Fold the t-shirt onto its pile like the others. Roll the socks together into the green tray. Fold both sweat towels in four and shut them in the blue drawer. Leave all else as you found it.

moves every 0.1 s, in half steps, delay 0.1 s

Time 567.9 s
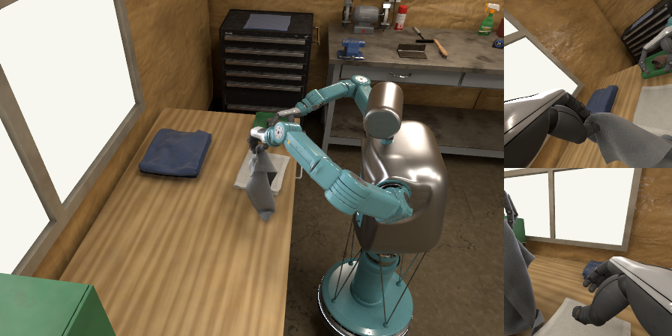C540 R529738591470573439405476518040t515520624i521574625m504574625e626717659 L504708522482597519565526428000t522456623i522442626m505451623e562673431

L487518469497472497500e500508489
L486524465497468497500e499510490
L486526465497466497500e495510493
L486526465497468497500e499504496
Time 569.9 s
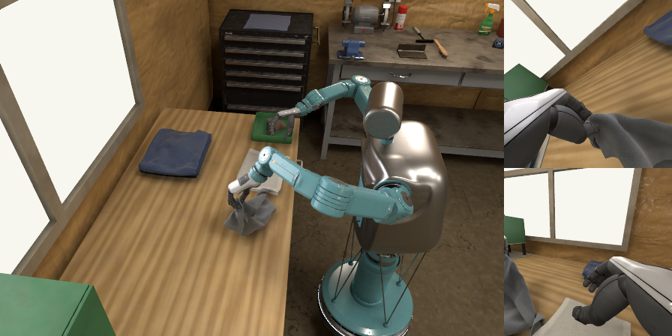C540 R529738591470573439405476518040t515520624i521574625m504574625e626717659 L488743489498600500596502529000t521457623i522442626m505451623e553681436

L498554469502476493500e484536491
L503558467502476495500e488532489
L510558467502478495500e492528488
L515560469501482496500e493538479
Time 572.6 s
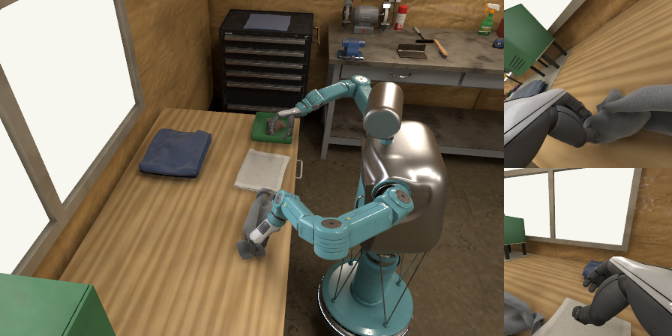C540 R529738591470573439405476518040t515520624i521574625m504574625e626717659 L508779470504600503583495555007t516464624i521441626m504442625e553703419

Lt499501500m500501500
Lt501503500i500496500m500498500
Lt502502500
L499500498t501504500i500494500m500495500
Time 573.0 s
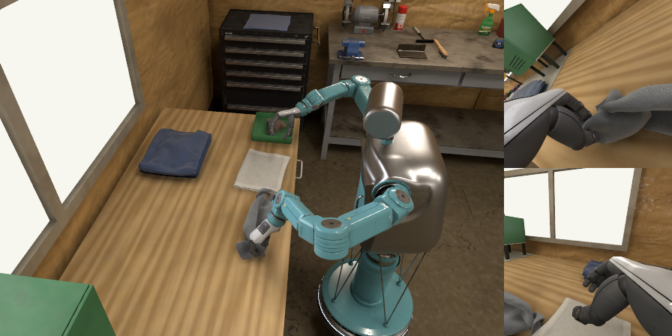C540 R529738591470573439405476518040t515520624i521574625m504574625e626717659 L508779470504600503583495555012t514467625i521440625m504440625e553703419

L499500498500502500500t501504500m500496500
Lt500504500i500496500m500496500
L499502498t500505500i500496500m500495500
Li500496500
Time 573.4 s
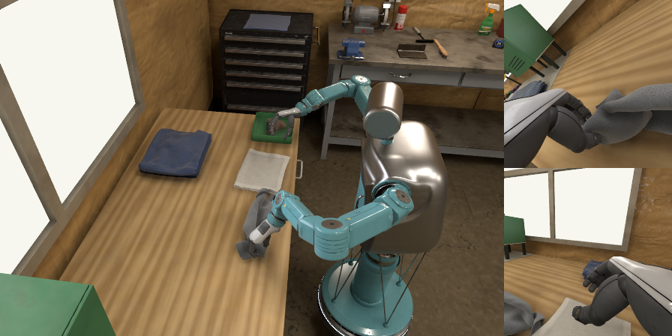C540 R529738591470573439405476518040t515520624i521574625m504574625e626717659 L508779469505600503584495554022t515472625i521435625m504435625e554704419

L499502498500502500500t500505500i500495500m500495500
L497500499
L499500498500502500500t500505500i500495500m500495500
L499500496500502500500
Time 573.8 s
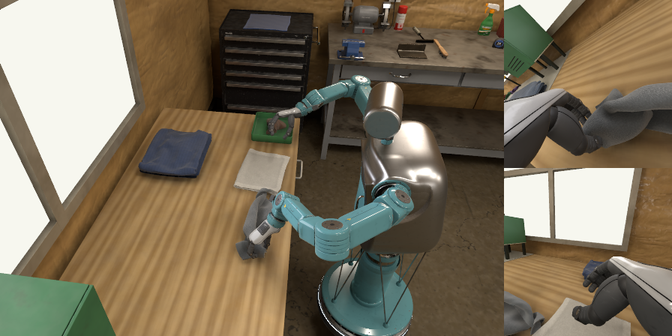C540 R529738591470573439405476518040t515520624i521574625m504574625e626717659 L507780469504600503584495553033t515477625i521429625m504429625e554704418

L499500496500502500500t500504500i500496500m500496500
L498498494500504500500t501504500i500497500m500497500
L497498492500506500500i500497500m500497500
L497494486499512503500t500504500i500497500m500497500
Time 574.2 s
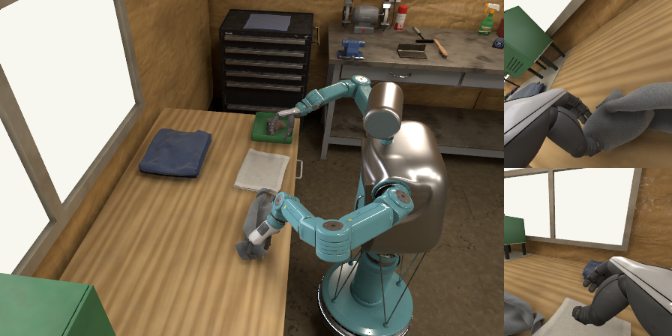C540 R529738591470573439405476518040t515520624i521574625m504574625e626717659 L507779468505600503585495552042t515481625i521424625m504424626e555704417

L496486476499522504500e532510464
L494478470498530505500i500498500m500498500e542516451
L494474470498534505500t500501500
L493470481498534507500
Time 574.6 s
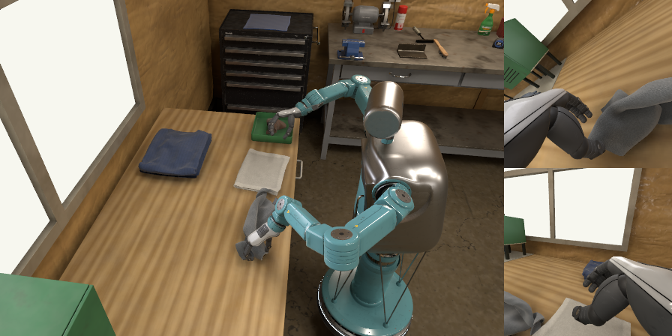C540 R529738591470573439405475518040t515520624i521574625m504574625e626717659 L506777464502600501592497539049t515485625i521422625m504421626e561706411

L495464491498532507500
L496462499498530507500
L492460503500530506500
L491458505499530504500i500501500m500501500
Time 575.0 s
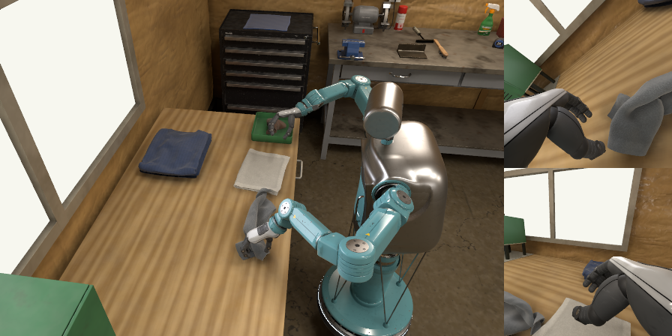C540 R529738591470573439405475518040t515520624i521574625m504574625e626717659 L505770461498600500599502516049t515485625i521421625m504421626e568707404

L491452505499528504500
L491450510500528506500t500497500
L491452510500524506500t500499500
L493462509501520504500t500497500i500501500m500501500e508486499
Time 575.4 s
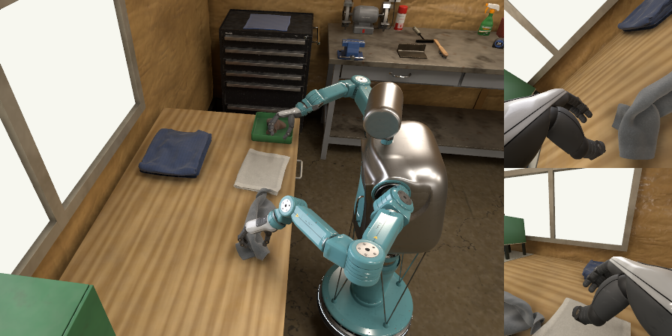C540 R529738591470573439405476518040t515520624i521574625m504574625e626717659 L503760463494600500600506495048t515485625i521422625m504422626e573706401

L494474508501514502500t500499500e504486501
L498486505t500500499
L499496503500502500500t500501500
hold
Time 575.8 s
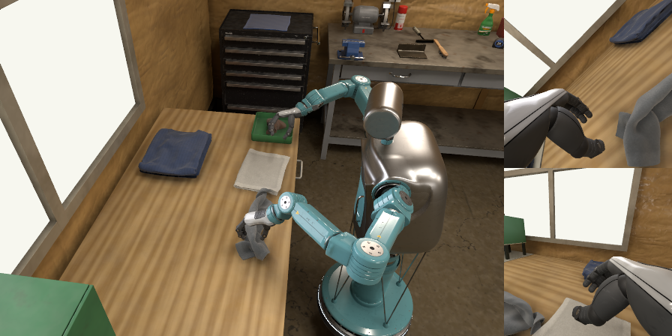C540 R529738591470573439405476518040t515520624i521574625m504574625e626717659 L501754464492600501598508484046t515483624i521422625m504422626e574704401

hold
L498502501500504500500
L496506501500508500500t500499500
L495512504499514498500i500501500m500501500
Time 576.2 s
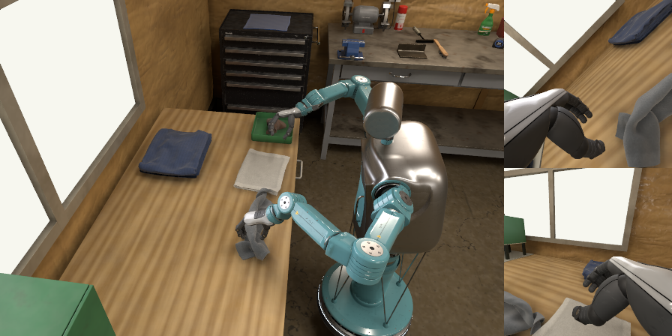C540 R529738591470573439405476518040t515520624i521574625m504574625e626717659 L501754465492600502598508482047t515484625i521422625m504422626e574704401

L494516508499522498500
L491520511497528499500t500495499i500502500m500502499
L489522510497532499500t500498500m500501500
L488524513499534498500t500496500i500503500m500502500
